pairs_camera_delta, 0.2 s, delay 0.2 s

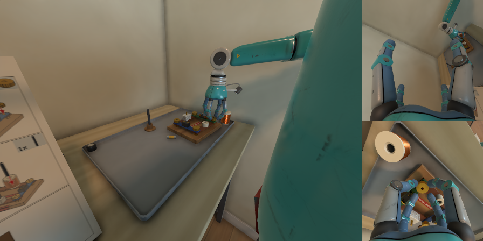R 137 -21 512, -1 91 41, -67 30 -68, 31, tips 0 -22 123, 22 0 123, 0 22 124, -22 0 123. L -193 -193 8, 38 -31 87, 88 42 -23, 126, tips 0 73 123, 73 0 123, 0 -73 123, -73 0 123. Base. Head -51 24. Camera 251, 0 -91 -41

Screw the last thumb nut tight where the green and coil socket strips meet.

R: position x=+0 y=+0 z=+1 rotation rx=+0.4 ry=-49.8 rz=-22.7 grip=-1 thumb thumb_x=+0 thumb_y=+0 thumb_z=+0 index index_x=-1 index_y=+0 index_z=+0 middle middle_x=+0 middle_y=+0 middle_z=+0 ring ring_x=+0 ring_y=+0 ring_z=+0 | L: position x=+0 y=+0 z=+0 | base forward=+0 left=+0 turn_left=+0.0 | head pan=+0.1 tilt=-0.1
